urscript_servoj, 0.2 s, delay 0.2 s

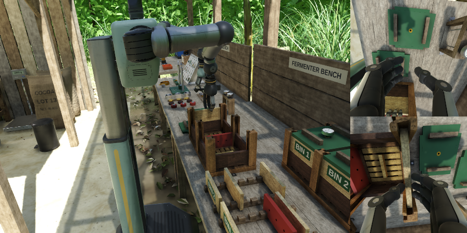R joints 93 -17 -114 84 -62 6 95, 393 176 180, -2 6 -100, -12 99 7, 13, tips 0 -17 145, 23 14 147, 0 14 147, -23 14 147. L joints 109 77 -125 115 -73 -4 -48, 405 433 218, 0 1 -100, 99 10 0, 24, tips 0 22 145, 23 -20 147, 0 -20 147, -23 -20 147. Torso joints 843. Base. Camera 152 -1165 690, 2 93 -38, 99 -6 -8
servoj([1.6270, -0.2928, -1.9832, 1.4638, -1.0818, 0.0976, 1.6532]) # right
rq_move(228) # right
set_thumb([0.000, -0.017, 0.145]) # right
set_index([0.023, 0.014, 0.147]) # right
set_middle([0.000, 0.014, 0.147]) # right
set_ring([-0.023, 0.014, 0.147]) # right
servoj([1.9070, 1.3513, -2.1874, 2.0149, -1.2815, -0.0680, -0.8341]) # left
rq_move(207) # left
set_thumb([0.000, 0.022, 0.145]) # left
set_index([0.023, -0.020, 0.147]) # left
set_middle([0.000, -0.020, 0.147]) # left
set_ring([-0.023, -0.020, 0.147]) # left
set_torso([0.843])
set_base([0.000, 0.000, 0.0000])

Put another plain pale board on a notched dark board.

servoj([1.7232, -0.2031, -1.8896, 1.6027, -1.1482, 0.1378, 1.6535]) # right
rq_move(212) # right
set_thumb([0.000, -0.020, 0.145]) # right
set_index([0.023, 0.018, 0.146]) # right
set_middle([0.000, 0.019, 0.147]) # right
set_ring([-0.023, 0.017, 0.146]) # right
servoj([1.9071, 1.3501, -2.1872, 2.0155, -1.2818, -0.0680, -0.8323]) # left
set_index([0.023, -0.021, 0.147]) # left
set_middle([0.000, -0.021, 0.147]) # left
set_ring([-0.023, -0.021, 0.147]) # left
